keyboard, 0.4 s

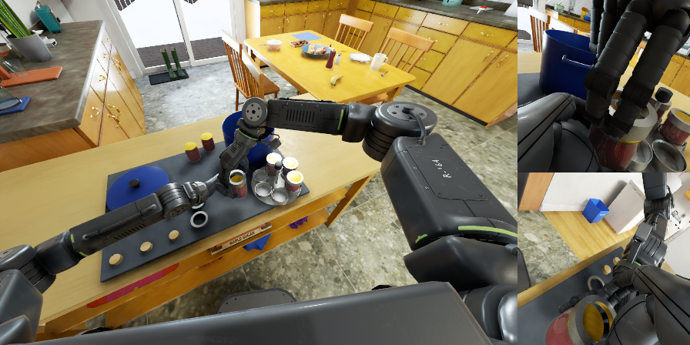R -68 433 324, -1 100 0, -78 0 -63, 50, tips 13 7 104, 21 70 105, 5 69 105, -8 36 47, -18 35 43. L -66 493 322, 84 53 -2, -1 -2 -100, 48, tips 12 -9 104, 20 -69 106, 5 -70 106, -8 -36 47, -18 -35 42. Base. Camera 583, 0 79 62, 100 0 0

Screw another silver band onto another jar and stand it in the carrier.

R> f8 e13 x16 thumb 2 19 -10 index -1 -10 -3 middle -1 -9 -4 ring 0 0 1 L> d1 q7 x15
